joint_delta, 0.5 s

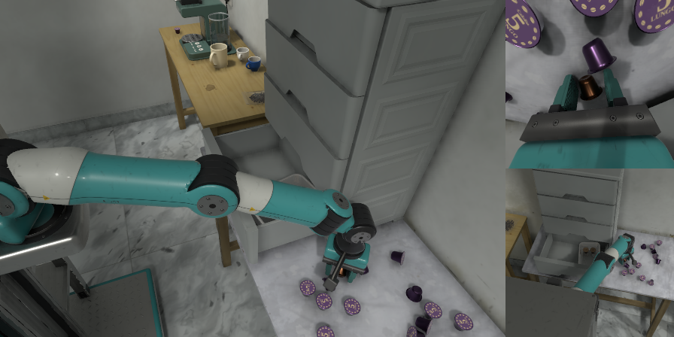R joints 19 89 31 0 60 -67, 834 -306 -10, 0 0 -100, -74 67 0, 44. Torso joints 690. Camera 476 -636 748, 26 68 -69, 93 -36 0

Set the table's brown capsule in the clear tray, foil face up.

R500501498500501500492
